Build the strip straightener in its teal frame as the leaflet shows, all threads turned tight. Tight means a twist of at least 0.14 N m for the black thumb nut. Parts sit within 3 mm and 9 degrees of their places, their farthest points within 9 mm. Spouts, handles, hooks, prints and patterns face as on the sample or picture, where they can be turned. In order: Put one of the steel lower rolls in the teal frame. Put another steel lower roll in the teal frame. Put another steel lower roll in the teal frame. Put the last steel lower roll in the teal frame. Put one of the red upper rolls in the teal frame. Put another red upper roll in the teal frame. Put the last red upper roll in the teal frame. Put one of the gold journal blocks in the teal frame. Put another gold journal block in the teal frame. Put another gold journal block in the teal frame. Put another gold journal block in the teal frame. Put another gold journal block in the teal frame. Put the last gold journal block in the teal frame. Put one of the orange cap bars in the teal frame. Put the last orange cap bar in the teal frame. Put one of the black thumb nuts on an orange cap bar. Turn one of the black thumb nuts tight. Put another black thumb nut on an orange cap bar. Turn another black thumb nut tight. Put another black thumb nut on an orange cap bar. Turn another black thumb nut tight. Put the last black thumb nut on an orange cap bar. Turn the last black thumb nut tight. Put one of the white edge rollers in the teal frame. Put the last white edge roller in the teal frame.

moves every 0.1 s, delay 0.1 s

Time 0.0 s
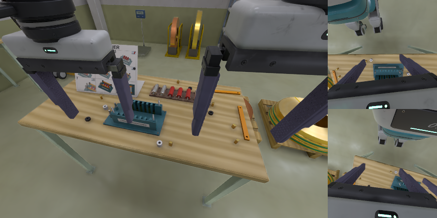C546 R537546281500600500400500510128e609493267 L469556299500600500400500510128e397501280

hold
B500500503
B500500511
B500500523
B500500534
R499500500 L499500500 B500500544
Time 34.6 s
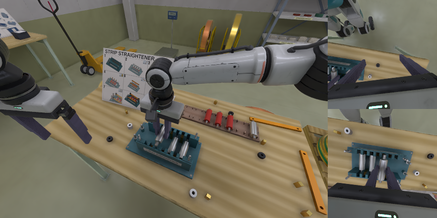C546 R504606318500600500409500541028e573522295 L430587302500600500400500510128e372528255

R501500498500499501500
R500502499
R500503499500500500500
R500502500
R499502500
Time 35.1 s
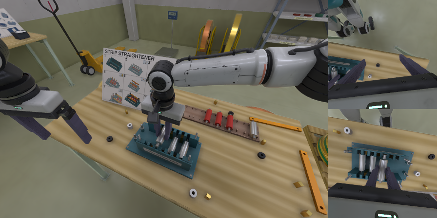C546 R504608318500600500408500540028e574523295 L430587302500600500400500510128e372528255

R500503500
R500504500
R500505500
R500505500
R500504500
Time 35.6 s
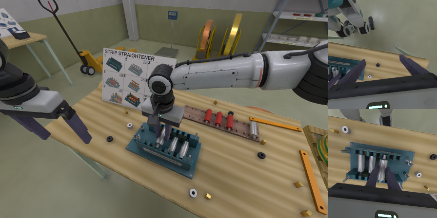C546 R504611318500600500408500540028e574525295 L430587302500600500400500510128e372528255

R500504499
R500504499
R501504500
R501504500
R500505500
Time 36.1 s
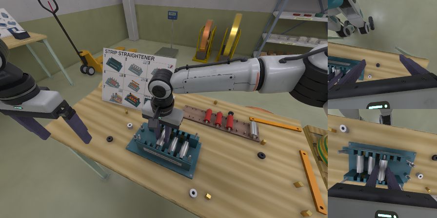C546 R504613318500600500408500540028e574526296 L430587302500600500400500510128e372528255

R500505500
R500504499
R501504500
R501504500
R501504500
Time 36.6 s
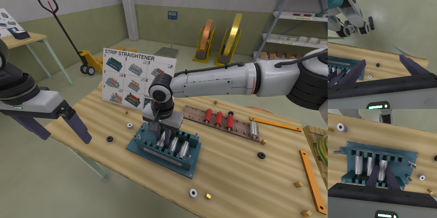C546 R504617318500600500408499540028e573528296 L430587302500600500400500510128e372528255

R500504499
R500504499
R500505500
R501505500
R501504500
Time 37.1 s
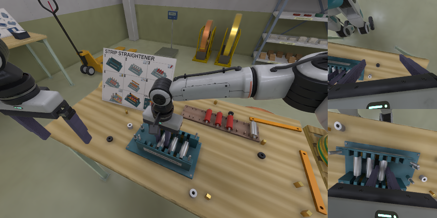C546 R504620318500600500408500540028e573530296 L430587302500600500400500510128e372528255

R501505500500500500510
R500504500500500500507
hold
R500500499
Re498496500
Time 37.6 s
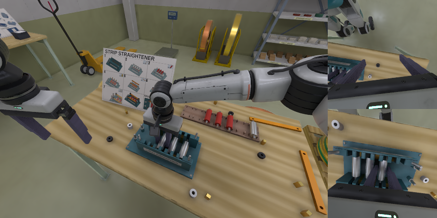C546 R504622318499600500408499540035e573532296 L430587302500600500400500510128e372528255

hold
hold
hold
R500496500 L499500503500502500500
R500490500 L497500509500506500500
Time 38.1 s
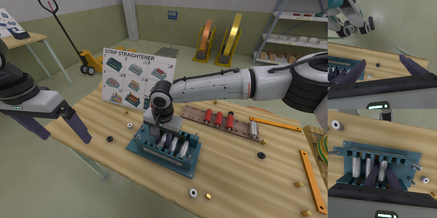C546 R504622318500600500408500540035e572530296 L429586303500600500401500510128e372528255

R500477500 L492499521500515500500
R501465500500500500506 L487499533500524500500
R506458502 L483500541500530500500e507491515
R514458503 L482500546501533500500
R529469505e525482492 L481499548501534500500
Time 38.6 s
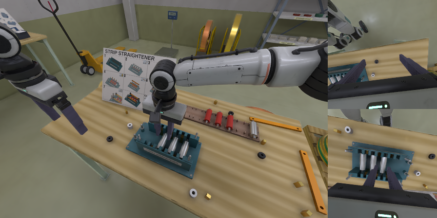C546 R506605319499600501408499540035e576523295 L423586319500600499413501549128e374526261

R543482507e536488489 L481499548501534501500
R552492509e541496487 L481499549501535501500
R556498510e542501485 L481499549501535500500
R558500510e540502483 L481499549502535500500
R558500509 L481500548502534501500
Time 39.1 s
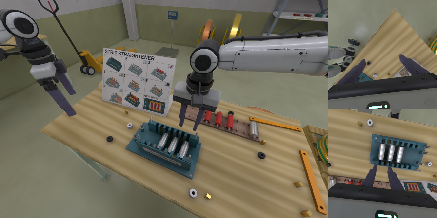C546 R532597323499600500408499540041e596518288 L413586345501600499461501592128e383523275

R557500509 L483500544501531501500
R557501510 L486500538501527501500
R558501511e527502479 L490499525501518500500
R557500510 L495499512501508500500
R556500510500500499500 L498500505502503501500
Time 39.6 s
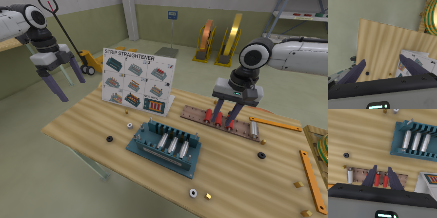C546 R564598328499600500408499540041e615520276 L405586364501600499507501600128e396523289

R557503510 L499500503
R556510510
R554516509e512509488 L499500501500500500500
R552523509e509510491
R549527509e506512495
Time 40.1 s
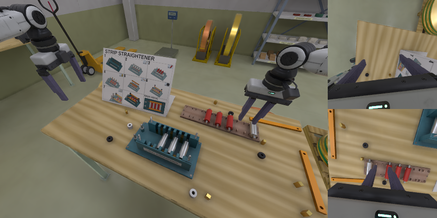C546 R595603334499600500408499540041e626525267 L405586365500600500509500600128e397523290

R539527507
R528523505
R515514502
R504506501
R500502501
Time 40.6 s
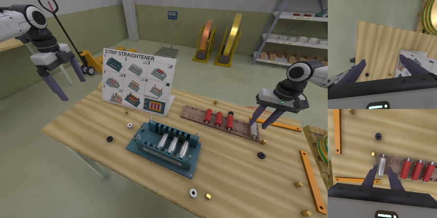C546 R611615336499600500408499540041e628531265 L405586365500600500509500600128e397523290

R500501500
R500501500
hold
hold
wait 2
R500505500
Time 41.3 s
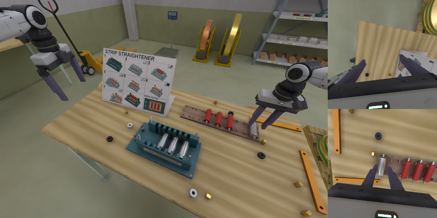C546 R611615337500600500408500540041e627531265 L405586365500600500509500600128e397523290

R501510500
R501515500
R501517500
R501514499
R500509500
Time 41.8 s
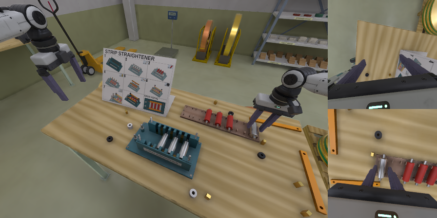C546 R611621337500600500408500540041e627534266 L405586365500600500509500600128e397523290

R500505500
hold
hold
R500500500500500500460
hold
hold
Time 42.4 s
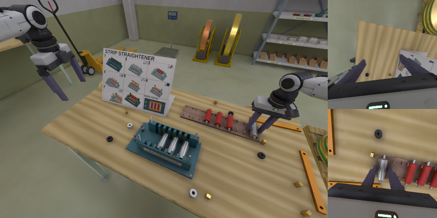C546 R612624337500600500408500540041e627535266 L405586365500600500509500600128e397523290

hold
hold
hold
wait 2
R499497500 L501500496
R499492500 L503500489
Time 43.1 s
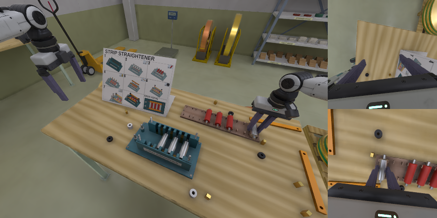C546 R611624336500600500408500540028e627535266 L405586365500600500509500600128e397523290

R499480500 L505500475
R495468500e501484498 L508500461
R485460499 L510500451
R473458497 L511501445e470502461
R462461496 L512501443
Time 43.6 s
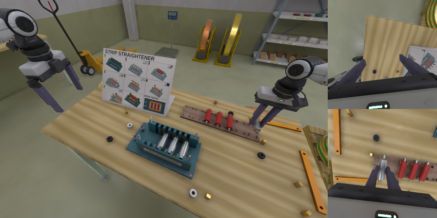C546 R607610336500600500408500540028e627529265 L409586346499600501509499600128e384524277

R454466495 L513501442
R448475494e488486512 L513501443
R445484494e485488515 L512501444
R444492494e482492518 L511501448
R443497494e479494520 L510501455
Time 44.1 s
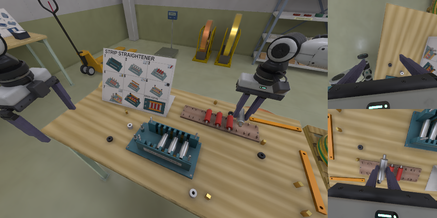C546 R580596333500600500408500540028e622522270 L416587315500600502509498600128e372529256

R442499493e476494521 L507501470
R442499493e472494522 L503500484
R443499494e469495522 L501500494
R443498494e467496521
R443499494e465498520
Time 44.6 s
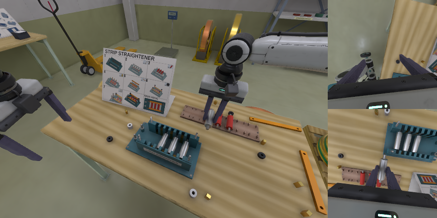C546 R548596329500600500408500540028e608518282 L418587304500600501509499600128e369532248

R443499494e461498519
R443499494e458498517
R443498493e456499515
R443498493e455500512
R444500494e454501509
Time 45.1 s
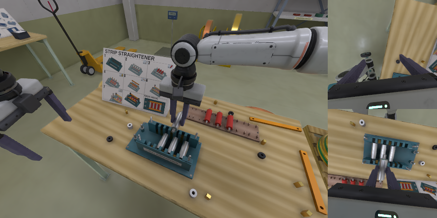C546 R516596326500600500408500540028e585518292 L418587304500600500509500600128e369532248

R449504494500501500500
R457508495
R473516497501500501500
R488522499
R497517500
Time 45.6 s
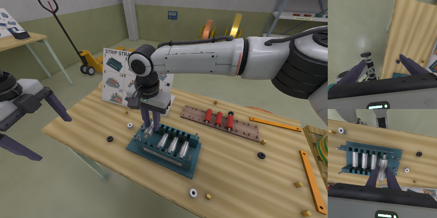C546 R494602323500600500409500540028e563521295 L418587304500600500509500600128e370532248

R500509500
R501504500
hold
R500500500
R500499500
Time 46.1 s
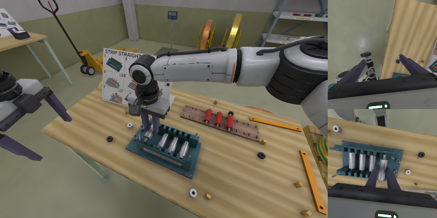C546 R493606323500600500409500540028e562525296 L418587304500600500509500600128e369532248

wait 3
R501499500
R501500500
R500502500
R500503500
R500502500
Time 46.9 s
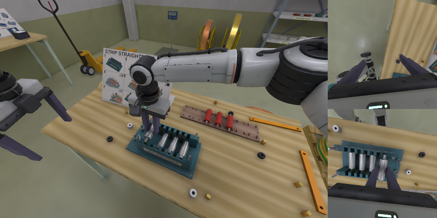C546 R493607323500600500409500540028e562525296 L418587304500600500509500600128e369532248

R500502500
R500504500
R500505500
R500504500e498499500
R500504500
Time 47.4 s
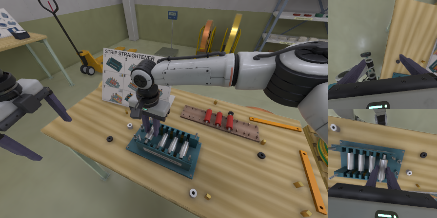C546 R494610323500600500408500540028e562527296 L418587304500600500509500600128e369532248

R500504500
R500504499
R500504500
R500504500
R500505500
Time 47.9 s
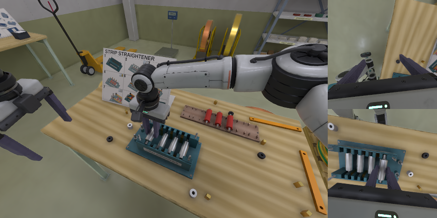C546 R493613323500600500408500540028e562528296 L418587304500600500509500600128e369532248

R500505500
R500504500
R500504500
R500504500
R500504500
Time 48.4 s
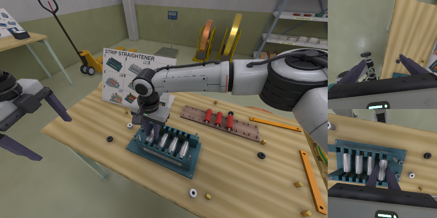C546 R493616323500600500408500540028e561529296 L418587304500600500509500600128e369532248

R500504500
R500504500
R500504500
R500504499
R500504499
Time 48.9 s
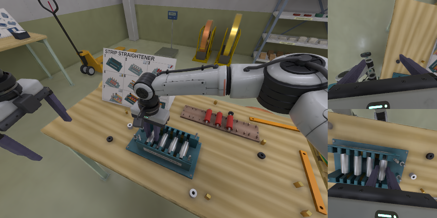C546 R494619323500600500408500540028e561531297 L418587304500600500509500600128e369532248

R500504500
R500505500499500500510
R500504500500500500507
hold
hold
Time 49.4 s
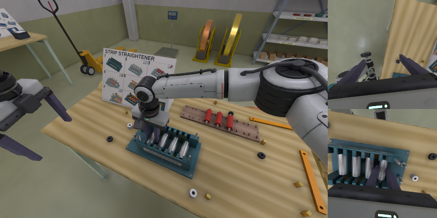C546 R493622323500600500409500540028e561533297 L418587304500600500509500600128e369532248

hold
hold
hold
hold
R500495500
R500488500
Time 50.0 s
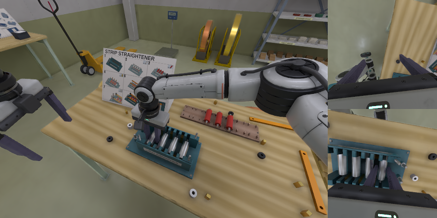C546 R493622323500600500408500540035e561533297 L418587304500600500509500600128e369532248

R500476500e501483499
R501466500499500500507
R504467502
R510476505
R524487512
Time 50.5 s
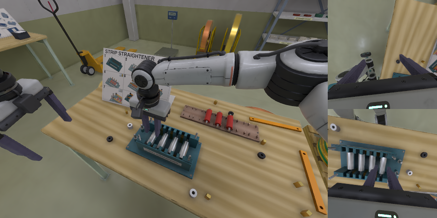C546 R494608324500600500408500540035e563525296 L418587304500600500509500600128e370532248

R539496519
R549499524
R553500526e533499496
R554501527e532499494
R555500528e529502494
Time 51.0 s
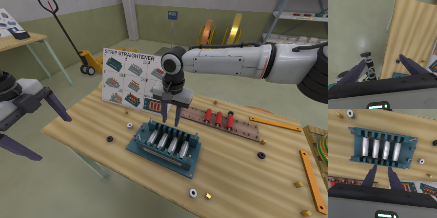C546 R516605334500600499408500540042e578524295 L418587304500600500509500600128e369532248

R555500528e526503493
R555501527
R554503527
R553507527501500499500
R546517524
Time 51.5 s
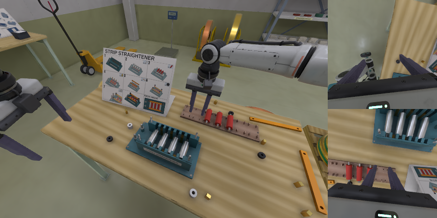C546 R546605350499600499408500540042e592526291 L418587304500600500509500600128e369532248

R537524519
R522520511
R508511504e500504500
R501505502e499500500
R500502501e500499499
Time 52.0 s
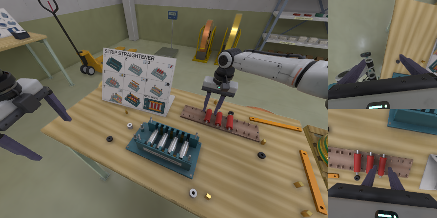C546 R563614358500600500408500540042e594533291 L418587304500600500509500600128e369532248

R500502500e500498499
hold
hold
R500500500
hold
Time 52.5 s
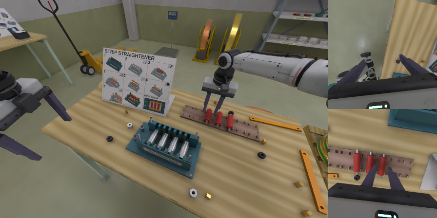C546 R563615358500600500408500540042e594532291 L418586304500600500509500600128e369532248

hold
hold
R500505500500500500496
R500510500
R501515500
R501517500
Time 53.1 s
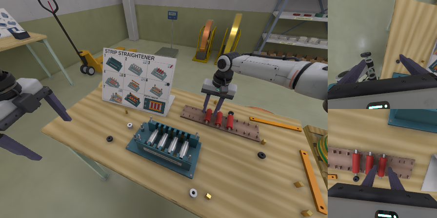C546 R563618358500600500408500540042e594534291 L418586304500600500509500600128e369532248

R501514500
R500508500
R500504500
hold
hold
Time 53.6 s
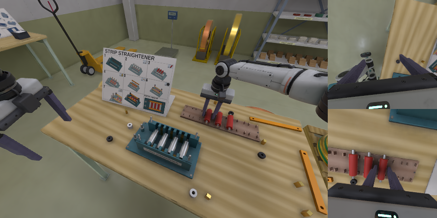C546 R563623358500600500408500540038e593537292 L418586304500600500509500600128e369532248

R500500500500500500462
hold
hold
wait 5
R500497500
R500491500
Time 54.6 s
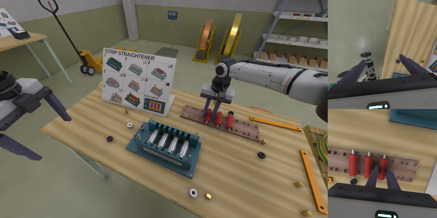C546 R563623358500600500408500540028e593537292 L418586304500600500509500600128e369532248

R499478499
R496466496
R489458489
R481456480e510472493
R473461471e509471492
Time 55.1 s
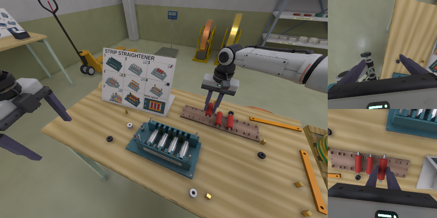C546 R560608355500600501408500540028e596530290 L418586304500600500509500600128e369532248

R468469464e507477493
R464480460e504484495
R461490458e500488497
R460496457e495491500
R460500457e492493502
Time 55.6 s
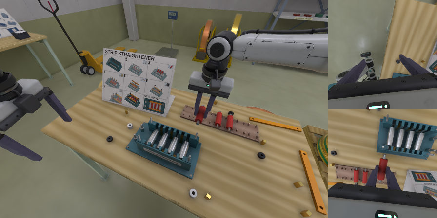C546 R541596334501600501408500540028e599519287 L418587304500600500509500600128e369532248

R460505458e487495505
R462511460e484499507
R470519468e485504507
R480522478e489507506
R490516489
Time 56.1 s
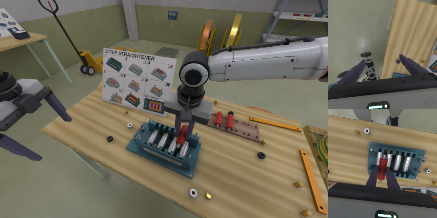C546 R522602313501600500408500540028e592517290 L418587304500600500509500600128e370532248

R496509496
R500504499
R500501501
R500500501
R500500500
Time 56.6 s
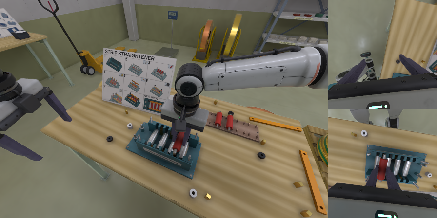C546 R520606311500600500408500540028e590520291 L418587304500600500509500600128e369532248

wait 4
R501500500
R501501500
R501502500
R500503500
R500503500
